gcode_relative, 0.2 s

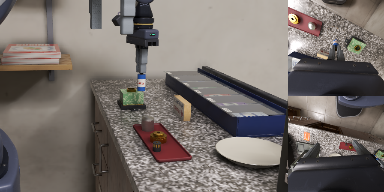R 306 -268 309, 0 0 -100, 0 100 0, 110. L 586 82 153, 0 0 -100, 0 100 0, 7. Camera 10 -859 348, 51 82 -25, 85 -52 3

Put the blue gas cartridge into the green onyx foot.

T2 G91 G1 X12.0 Y46.2 Z1.4 A0.0 B0.0 C0.0 S0.0
